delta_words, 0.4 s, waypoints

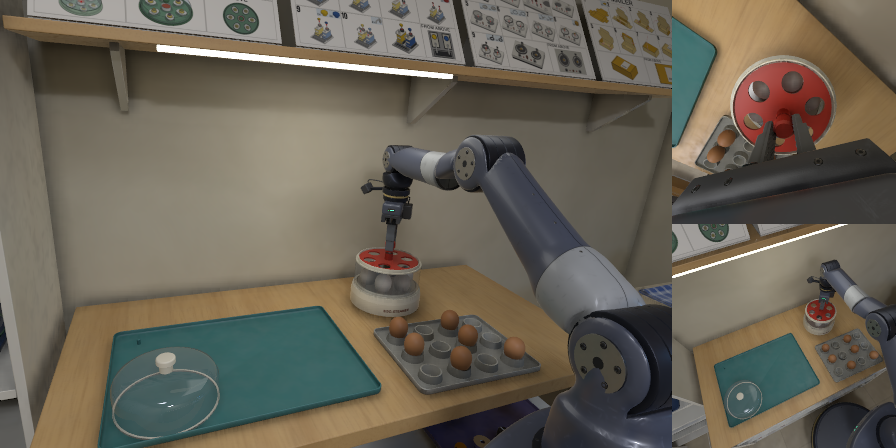R 169 370 1061, 0 100 0, 27 -1 96, 26. Base. Camera 540, 2 29 96, 100 -7 0

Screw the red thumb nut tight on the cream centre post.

R left 1 cw 50 tipleft 1 close 26 B500500500
